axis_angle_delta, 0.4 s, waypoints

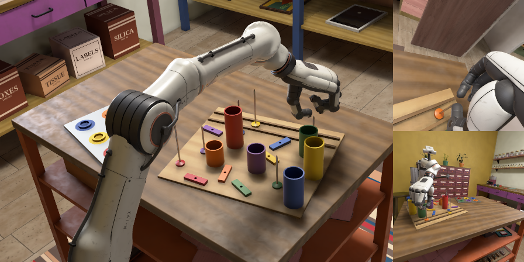R 800 -110 86, 5 -6 -100, 73 -68 8, 3, tips 24 49 155, 26 85 157, 9 62 105, -14 57 94, -30 55 84. Base. Camera -312 -599 902, 64 51 -57, 57 -82 -10

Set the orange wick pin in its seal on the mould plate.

position: -0.1 -0.1 -2.8; thumb: 0.0 0.0 0.0; index: 0.0 0.0 0.0; middle: 0.0 0.0 0.1; ring: 0.0 0.0 0.1; little: 0.0 0.0 0.0
base: 0.0 0.0 0.0
